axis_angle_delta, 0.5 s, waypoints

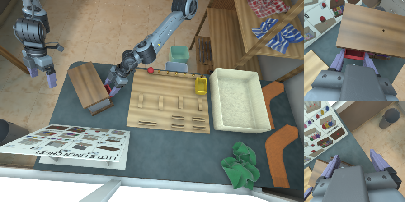R 385 -375 219, 36 -31 -88, -65 -76 0, 94. L 422 -114 111, 21 -60 -77, -95 -32 0, 57. Base. Camera 792 -10 796, -36 14 -92, 20 98 7

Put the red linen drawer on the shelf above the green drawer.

right position: 0.0 0.0 0.0
left position: -0.2 0.8 0.0; rotation: -0.87 -0.49 -0.01 0.1; gripper: 7.2
base: 0.0 0.0 0.0
